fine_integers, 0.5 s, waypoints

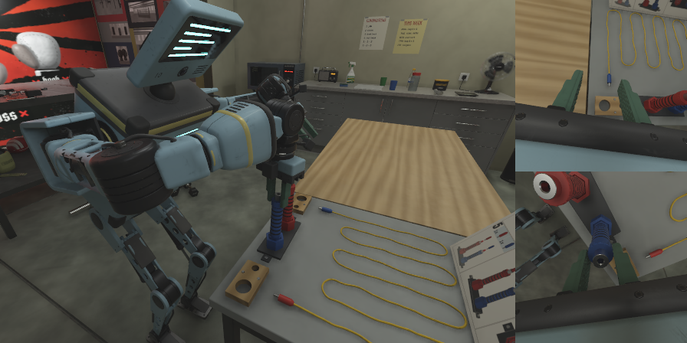R 528 -47 158, -1 0 -100, 95 -30 -1, 32. L 515 249 236, 76 -9 -65, -14 -99 -2, 50. Base. Camera 721 -535 497, -41 80 -45, 89 46 1
52799,-4745,15821,-25304,-18585,116,3207,51506,24914,23561,28052,-2062,13030,5011,0,0,0

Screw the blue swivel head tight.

52815,-4786,15698,-31317,-2403,82,2703,51538,24958,23535,28058,-2058,13022,5011,9,-19,0
